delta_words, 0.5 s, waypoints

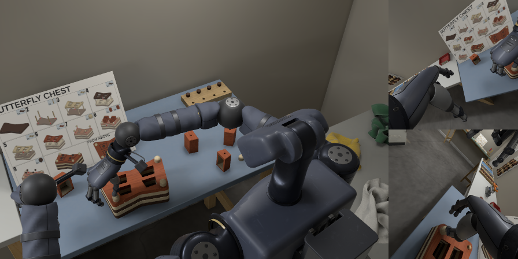R -254 1034 748, 1 100 1, -81 1 -58, 33, tips 14 23 124, 23 70 126, 6 71 125, -10 40 65, -22 39 60. L -373 894 612, -1 100 1, 66 1 -75, 96, tips 15 13 123, 24 -105 124, 6 -106 126, -10 -40 66, -21 -39 59. Base. Camera 1147, 1 71 71, 100 -1 0

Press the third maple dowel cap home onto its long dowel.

R right 4 up 17 away 4 cw 1 close 1t501500502i500501500m500500500r500500500l500500499 L right 5 down 3 away 7 cw 1 close 19t500485502i500515501m500512500r500500499l500500500 B500500500
